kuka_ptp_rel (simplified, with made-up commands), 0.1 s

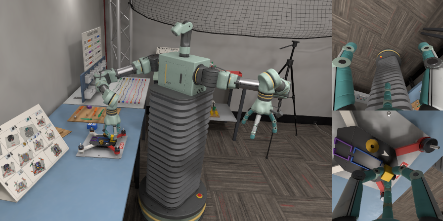R joints 72 33 -89 102 -137 102 89, 474 -134 67, 0 1 -100, -63 78 1, 22, tips 0 -17 146, 17 10 146, -17 10 146. L joints 93 110 -70 113 -138 143 -43, 204 580 304, 0 0 -100, 99 15 0, 142, tips 0 82 147, 71 -41 147, -71 -41 147. Torso joints 409. Base. Camera 1245 873 810, -71 -57 -41, -65 76 6

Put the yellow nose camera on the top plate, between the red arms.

R: GRIP(6.5)
R: SET_thumb({thumb_x 0.0, thumb_y 2.0, thumb_z -2.0})
R: SET_index({index_x -2.0, index_y -1.0, index_z -3.0})
R: SET_middle({middle_x 2.0, middle_y -1.0, middle_z -3.0})
